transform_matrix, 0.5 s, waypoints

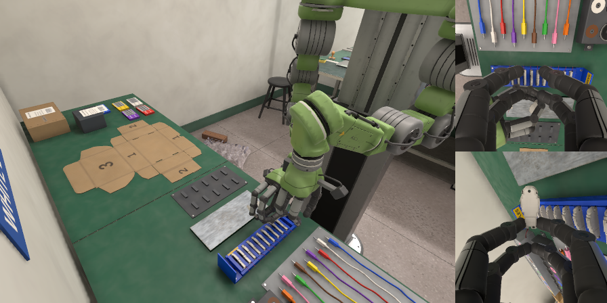R 526 13 94, 83 8 -55, -54 39 -75, 10, tips 18 -13 146, 18 13 146, -18 6 143, -18 -6 143. L 512 103 182, -3 4 -100, 100 0 -3, 18, tips 19 17 147, 18 -17 146, -18 -17 146, -18 16 146. Base. Camera 897 277 636, -55 -60 -59, -75 66 2
right matrix: -0.156 -0.537 0.829 0.526 -0.919 0.386 0.077 0.013 -0.361 -0.750 -0.554 0.094; gripper: 0.010; thumb: 0.018 -0.013 0.146; index: 0.018 0.013 0.146; middle: -0.018 0.006 0.143; ring: -0.018 -0.006 0.143
left matrix: 0.003 1.000 -0.031 0.512 0.999 -0.002 0.037 0.103 0.037 -0.031 -0.999 0.182; gripper: 0.018; thumb: 0.019 0.017 0.147; index: 0.018 -0.017 0.146; middle: -0.018 -0.017 0.146; ring: -0.018 0.016 0.146
base: 0.000 0.000 0.000

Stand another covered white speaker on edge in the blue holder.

right matrix: 0.235 -0.215 0.948 0.534 -0.971 0.001 0.241 0.048 -0.052 -0.977 -0.209 0.097; gripper: 0.000; thumb: 0.018 -0.003 0.142; index: 0.018 -0.002 0.139; middle: -0.018 -0.001 0.140; ring: -0.018 0.001 0.139
left matrix: 0.029 0.984 -0.173 0.544 0.984 0.002 0.176 -0.017 0.174 -0.176 -0.969 0.170
